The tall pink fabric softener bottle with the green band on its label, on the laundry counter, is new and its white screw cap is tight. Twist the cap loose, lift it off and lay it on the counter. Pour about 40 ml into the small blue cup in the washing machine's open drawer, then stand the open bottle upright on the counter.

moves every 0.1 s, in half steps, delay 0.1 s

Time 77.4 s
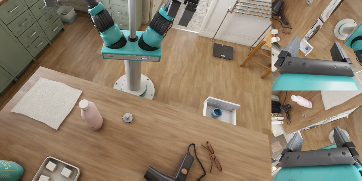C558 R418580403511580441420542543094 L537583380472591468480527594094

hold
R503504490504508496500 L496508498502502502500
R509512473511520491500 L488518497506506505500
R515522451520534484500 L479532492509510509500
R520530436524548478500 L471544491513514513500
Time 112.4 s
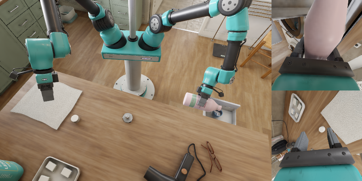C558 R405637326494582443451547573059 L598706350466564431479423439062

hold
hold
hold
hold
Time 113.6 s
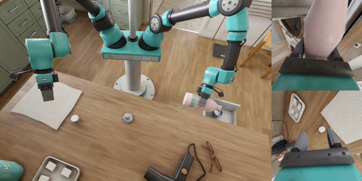C558 R405637326494582443451547573059 L598706350466564431479423439062

hold
hold
hold
hold
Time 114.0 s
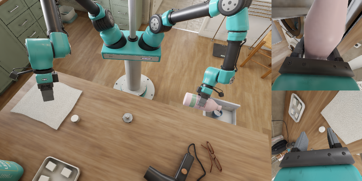C558 R405637326494582443451547573059 L598706350466564431479423439062

hold
hold
hold
hold
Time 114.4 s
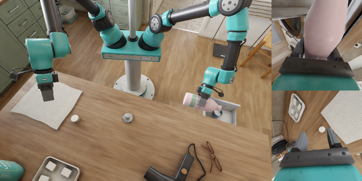C558 R405637326494582443451547573059 L598706350466564431479423439062

hold
hold
L500502502497500494500
L500506502493500485500
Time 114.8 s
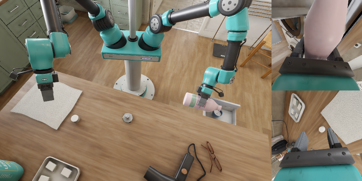C558 R405637326494582443451547573059 L598707350467564430477423440062

L502508500492500479500
L500510500490500477500
L500510500486502475500
L500508500484502472500
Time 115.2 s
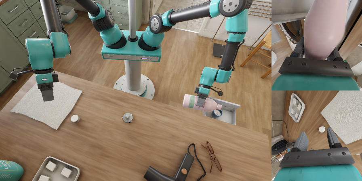C558 R405637326494582443451547573059 L598709350478563426463424446062

L502504500483502470500
L502502500481502468500
L502500500481504468500
L500496502481506470500
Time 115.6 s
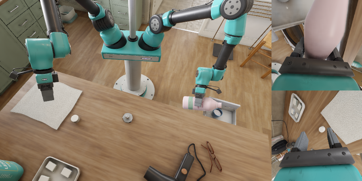C558 R405637326494582443451547573059 L598710349491557418445429457062

L498490502479506470500
L496486500479506470500
L496484500480508472500
L494480501480510472500
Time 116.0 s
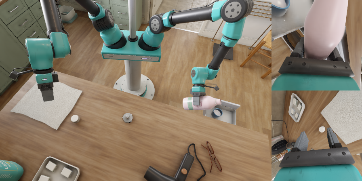C558 R405637326494582443451547573059 L598707350499545411427438470062

L492474501478510472500
L488470503480510472500
L488470503482510474500
L488472503484510476500
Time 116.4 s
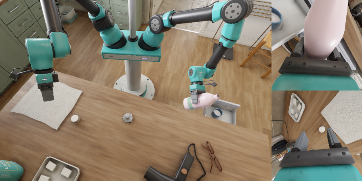C558 R405637326494582443451547573059 L596701350500531405413452484062

L490478501490510483500
L492482501493508487500
hold
L498496500
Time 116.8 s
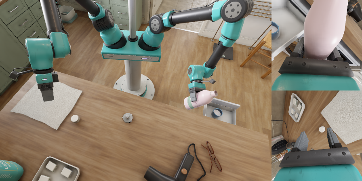C558 R405637326494582443451547573059 L594698350498526403408461491062

L500498500
hold
hold
L498480500
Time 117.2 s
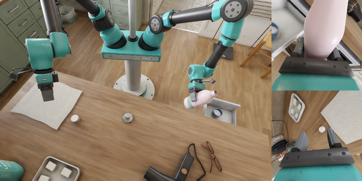C558 R405637326494582443451547573059 L594697350498526403408461491062

L496458500
L490434499500502500500
L482420500498504500500
L470410499496506498500
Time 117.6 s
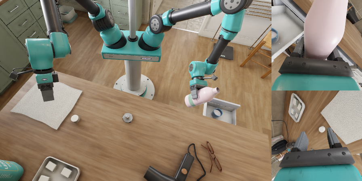C558 R405637326494582443451547573059 L592684350497526403408461493062

L458408498496508496500
L444410497496512496500
L434418496495514493500
L426428495493514493500
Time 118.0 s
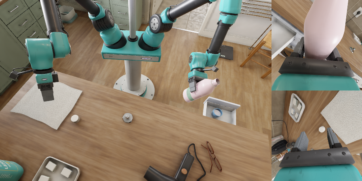C558 R405637326494582443451547573059 L580665349490523403406465501062

L418432494493516493500
L412440492493518493500
L408446492493518493500
L404454491493518491500
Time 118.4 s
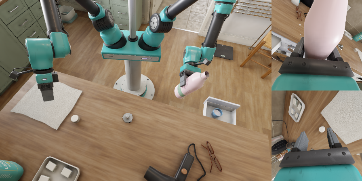C558 R405637326494582443451547573059 L561652348479519404406470515062

L402458491493518491500
L401464489493520493500
L401470489493520493500
L399474489491520491500
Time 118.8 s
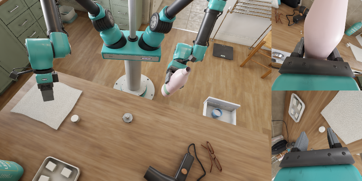C558 R405637326494582443451547573059 L539644345467516407407477529062

L397478488491518491500
L397484486493518491500
L393488486493520491500
L397490484493518493500
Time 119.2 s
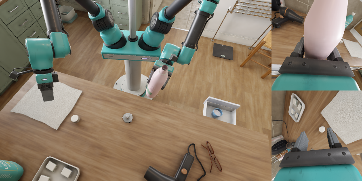C558 R405637326494582443451547573059 L516640343455513412411486543062

L397496484493518493500
L397502484493518493500
L397508484493516493500
L397514482495516493500
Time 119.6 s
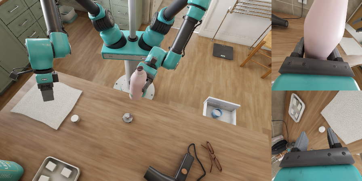C558 R405637326494582443451547573059 L493640339445511417417493555062

L399520481495516493500
L403532481495514493500
L411542484496510496500
L429550485498506498500
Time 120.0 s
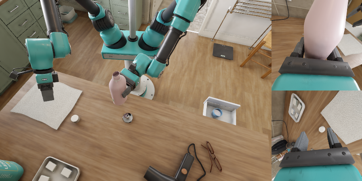C558 R405637326494582443451547573059 L472647335437511423422499563062

L451554489498502498500
L472548493
L486540497500500500500
L496526498
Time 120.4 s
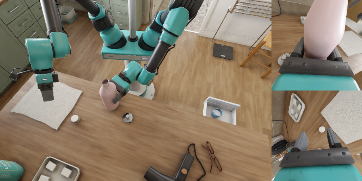C558 R405637326494582443451547573059 L464657334437511423423500564062

L500516498
L500506500
hold
hold
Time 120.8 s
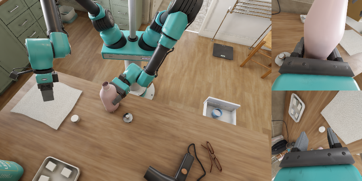C558 R405637326494582443451547573059 L464659334437511423423500564062

L500500500
hold
hold
hold
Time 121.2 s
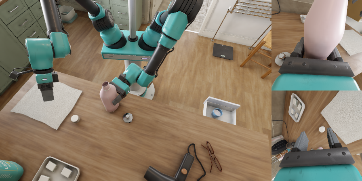C558 R405637326494582443451547573059 L464659334437511423423500564062

hold
hold
hold
hold
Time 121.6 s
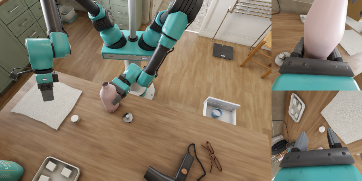C558 R405637326494582443451547573059 L464659334437511423423500564062

L500500500500500500532
hold
hold
hold
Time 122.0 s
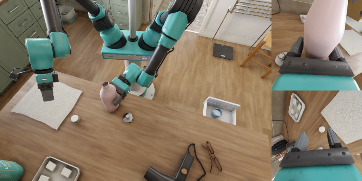C558 R405637326494582443451547573059 L464659334437511423423500564083

hold
hold
hold
L507498509
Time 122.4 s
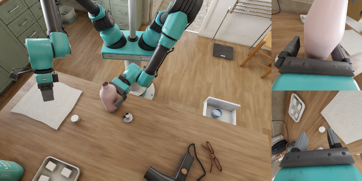C558 R405637326494582443451547573059 L464659334437511423423500564094

L518496522
L533492539
L543488554
L553478561
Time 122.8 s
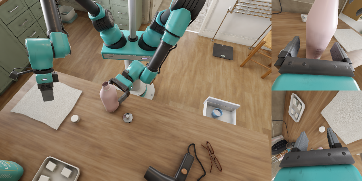C558 R405637326494582443451547573059 L471657342437511423423500564094

L554472565
L551464561
L543462552
L533466539
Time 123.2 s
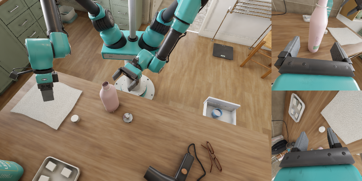C558 R405637326494582443451547573059 L482650355437511423423500564094

L522472526
L511482515
hold
L502498500
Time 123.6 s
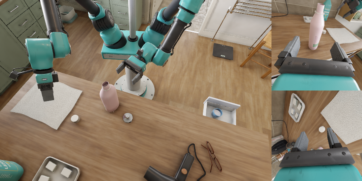C558 R405637326494582443451547573059 L485646359437511423423500564094

hold
hold
hold
hold
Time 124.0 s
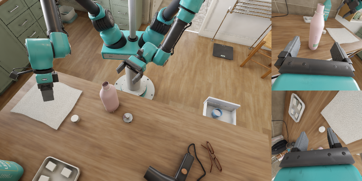C558 R405637326494582443451547573059 L485646359437511423423500564094

hold
hold
hold
hold
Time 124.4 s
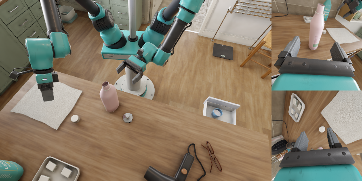C558 R405637326494582443451547573059 L485646359437511423423500564094

hold
hold
hold
hold
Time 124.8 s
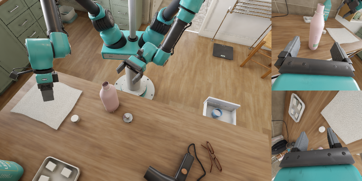C558 R405637326494582443451547573059 L485646359437511423423500564094

hold
hold
hold
hold
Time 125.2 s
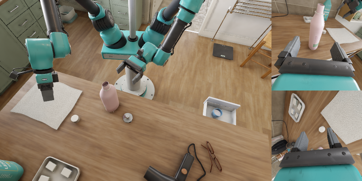C558 R405637326494582443451547573059 L485646359437511423423500564094

done
